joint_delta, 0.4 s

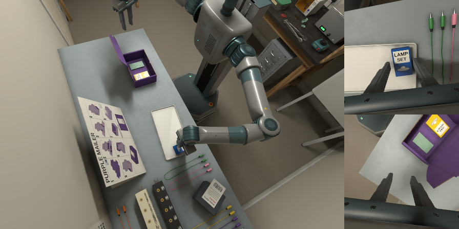R joints 117 57 -95 113 -70 100 -56, 514 -321 213, 0 0 -100, 92 40 0, 50. L joints 97 65 -98 96 -87 88 -156, 588 471 36, 0 0 -100, 12 99 0, 64. Torso joints 591. Base. Camera 815 545 960, -28 -27 -92, -85 52 11

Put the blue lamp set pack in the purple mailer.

L485497499513491484517500 B500500500
